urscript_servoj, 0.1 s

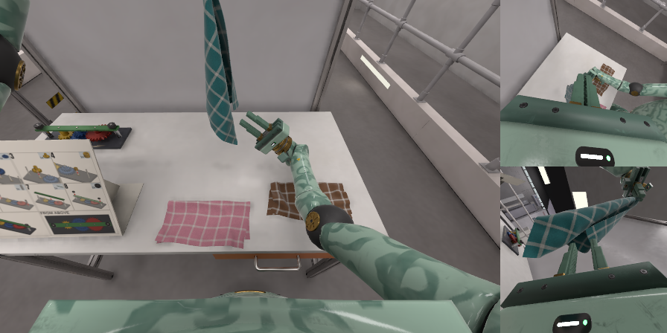R joints 42 -17 22 43 134 -107 -156, 568 10 1085, 18 80 57, -2 -58 82, 26. L joints 103 19 -46 61 132 -115 16, 577 77 1395, 24 -67 -70, -94 -34 0, 2. Torso joints 398. Base. Head 0 52. Camera 122 0 1428, 62 0 -79, 0 -100 0
servoj([0.7367, -0.2939, 0.3799, 0.7512, 2.3309, -1.8723, -2.7278]) # right
rq_move(195) # right
servoj([1.8008, 0.3318, -0.7945, 1.0679, 2.3066, -2.0098, 0.2847]) # left
rq_move(249) # left
set_torso([0.398])
set_base([0.000, 0.000, 0.0000])
set_head([0.0008, 0.9060])

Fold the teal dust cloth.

servoj([0.7596, -0.2957, 0.4052, 0.6853, 2.3676, -1.9304, -2.8302]) # right
servoj([1.8030, 0.3376, -0.7998, 1.0852, 2.2952, -1.9988, 0.3076]) # left
rq_move(244) # left
set_base([0.000, 0.000, 0.0001])
